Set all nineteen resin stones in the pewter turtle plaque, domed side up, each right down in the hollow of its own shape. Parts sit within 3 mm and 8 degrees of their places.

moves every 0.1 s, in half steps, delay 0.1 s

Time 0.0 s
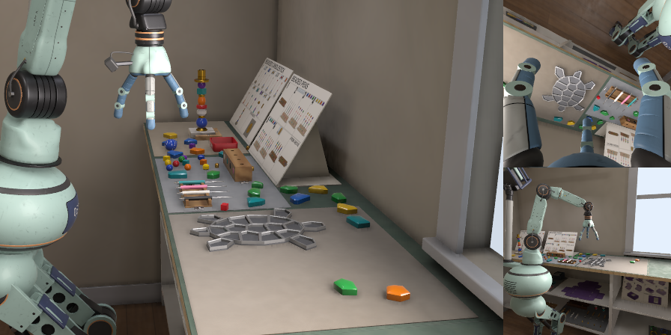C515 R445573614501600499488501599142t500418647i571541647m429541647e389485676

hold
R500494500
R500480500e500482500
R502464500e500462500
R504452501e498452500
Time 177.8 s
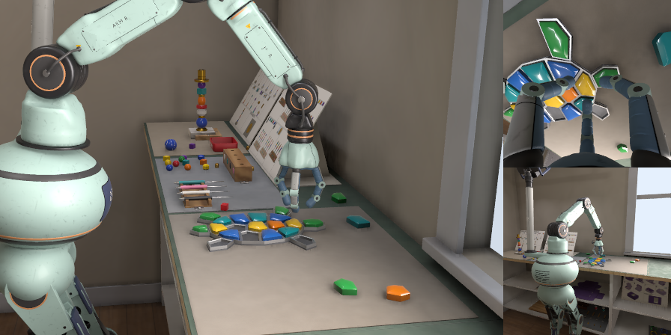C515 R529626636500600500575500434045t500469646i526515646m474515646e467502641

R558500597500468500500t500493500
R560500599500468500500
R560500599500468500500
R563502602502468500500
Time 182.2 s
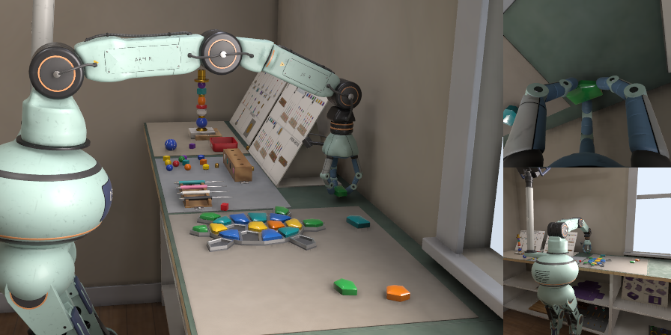C515 R559633689500600500576500565034t500476646i521512646m477513646e479544668

R500488500
hold
hold
hold
R498488493500506500500
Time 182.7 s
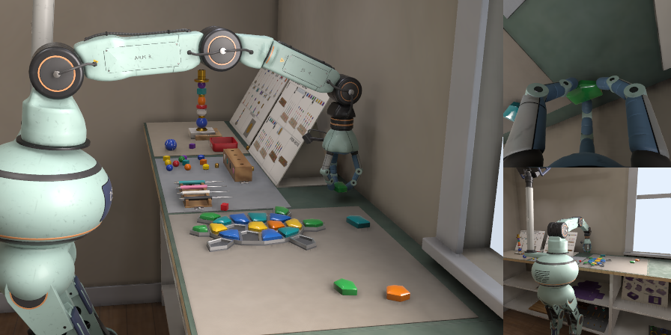C515 R559631689500600500576500565034t500476646i521512646m477513646e478542668

R494476482500516500500
R487468460500536500500
R481468437500554500500
R474480421500570500500i496496499
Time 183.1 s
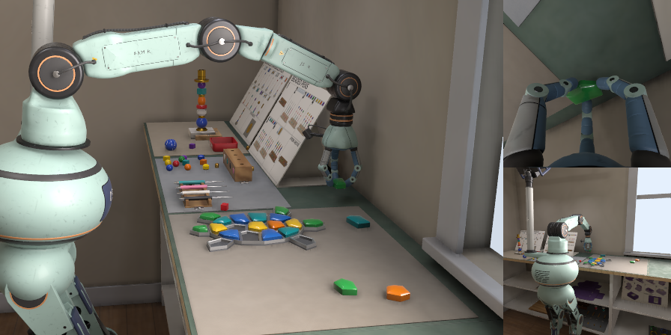C515 R557627685500600500584500554034t500476646i521512646m477513646e478535666

R470494414500578500500t500505498m505495498
R471500410500582500500i495496498m506495498
R471498410500582502500t500506498i494496498
R470500412500582502500t500507498i493496497m507495497
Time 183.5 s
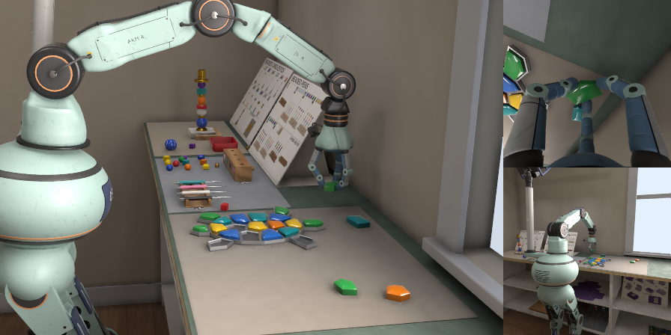C515 R551625667501600501600499500034t500476646i521512646m477513646e475520657

R471500410498582501500
R471500410498582501500i494496497
R469500410500582500500
R471498410500582500500
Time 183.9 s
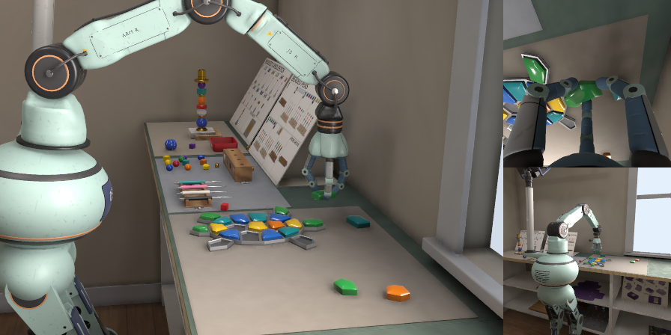C515 R545625647500600500582500442034t500476646i521512646m477513646e473513647

R470498412498580501500
R470500412498582501500
R471502410498582500500
R471506410500580500500
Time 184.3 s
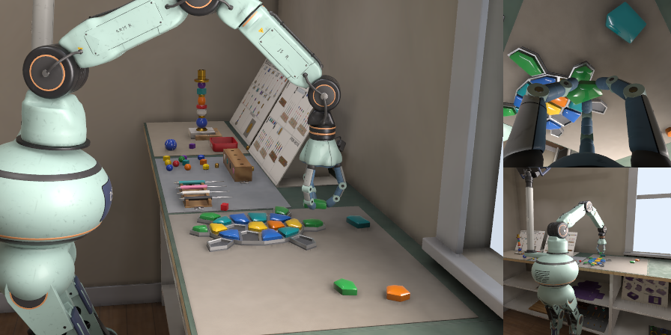C515 R538625628500600500533500406034t500476646i521512646m477513646e470509637

R472514415500576502500
R478528433500564502500
R484536451498548500500
R491528471498528500500
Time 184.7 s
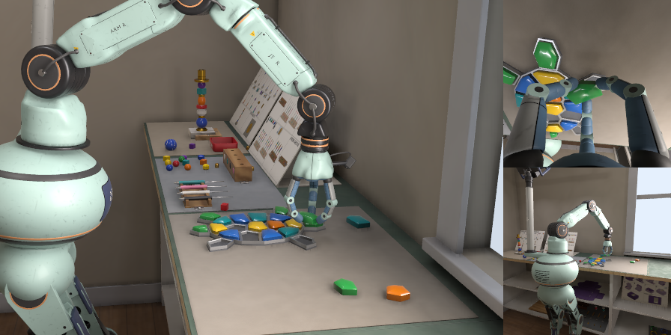C515 R533628610500600501478501403034t500476646i521512646m477513646e469509627

R495516488t500506498i496496499m505495498
R499506498t500505498i498497499m504496498
R500502500
R500502500500500500500i497497499
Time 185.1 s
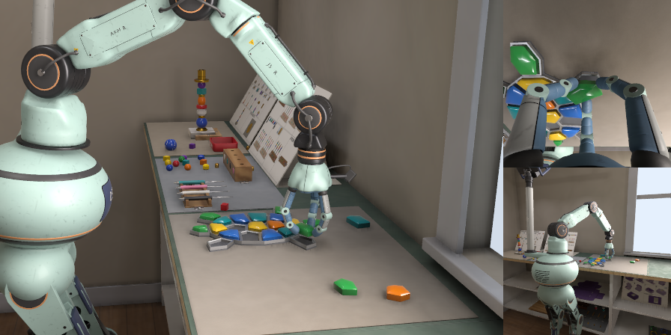C515 R531632606500600500466500406034t500476646i521512646m477513646e470511625

hold
hold
hold
R503504497
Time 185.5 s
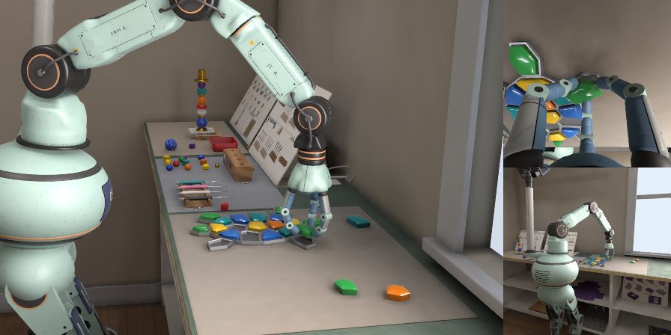C515 R531633606500600500466500406034t500476646i522512646m477513646e470511625

R501508494500502500500
R501512496
R500512498
R500510500
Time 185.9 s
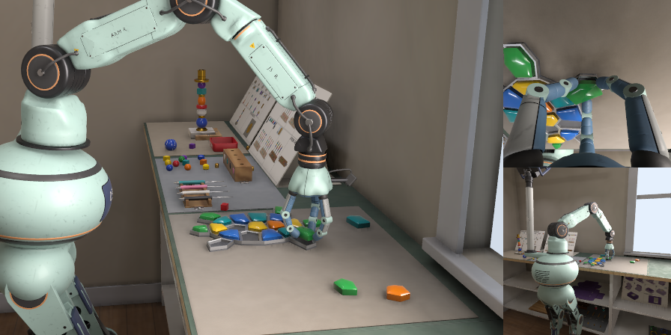C515 R532635605500600500465500406034t500476646i522512646m477513646e470513624

R500506500t500504499i497498499m503497499
Rt500501500i499499500m501499500
Rt500499500i501501500m499501500
Rt500497500i503502500m497502500
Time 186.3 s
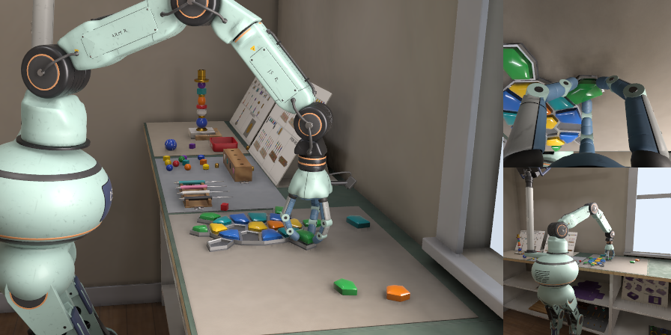C515 R532636605500600500465500406035t500475647i522512647m476513647e471514624

hold
Rt500498500
Rt500498500i502501500m500500499
Rm501500500
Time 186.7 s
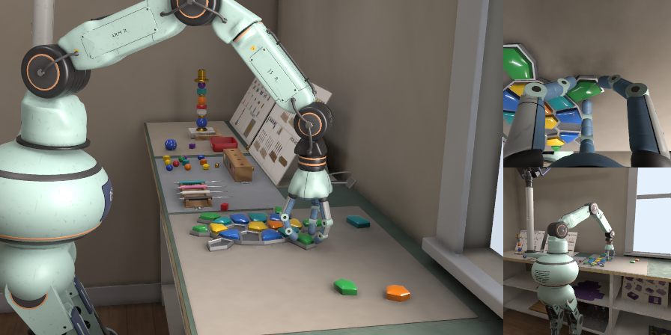C515 R532636605500600500465500406041t500472647i524514647m474515647e471514624

Ri501501500
Rt500499500m500500501
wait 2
R500488500
R500472500
R500450500
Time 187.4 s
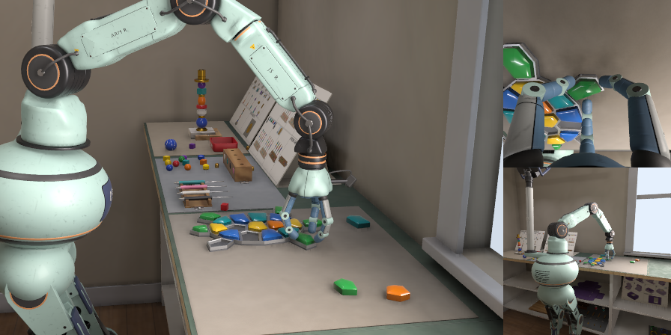C515 R532634605500600500465500406043t500471647i525514647m474515647e470513624

R500436500t500494500i505503500m495503500
R500444500t500490500i508505500m492505500
R500464500
R500482500t500495500
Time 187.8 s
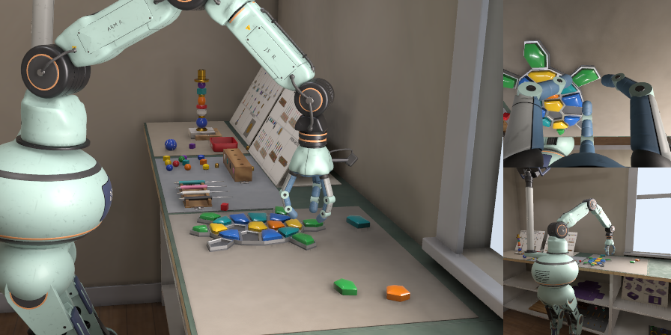C515 R531622605500600500465500406055t500464647i530517647m470518647e467506625

hold
hold
hold
B500499500
B500496500
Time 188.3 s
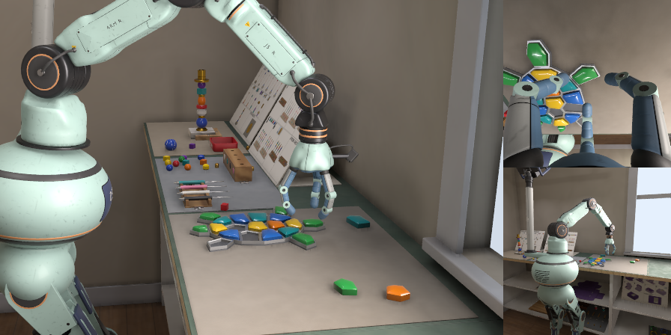C515 R532621605500600500465500406062t500461647i533519647m466519647e466505626

B500491500
B500486500
B499482500
B499478500
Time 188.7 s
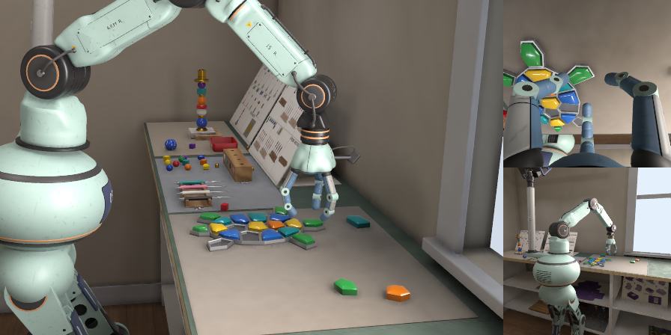C515 R532621601500600500465500406062t500461647i533519647m466520647e467505622

B499474500
B499471500
B499468500
B499466500
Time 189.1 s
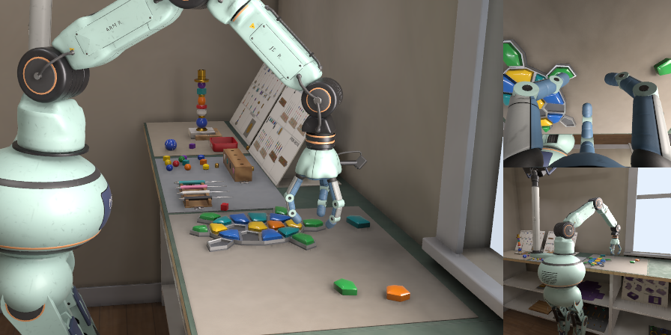C515 R534621589500600500465500406062t500461647i533519647m466520647e468505612

B499464500
B499463500
B499462500
B499463500
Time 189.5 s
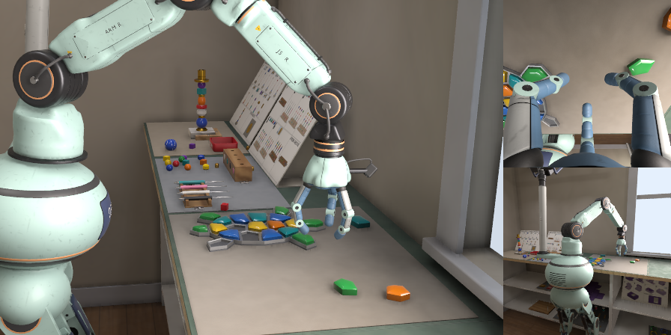C515 R537621574500600500465500406062t500461647i533519647m466520647e471505596

B499463500
B499464500
B499467500
B500469500
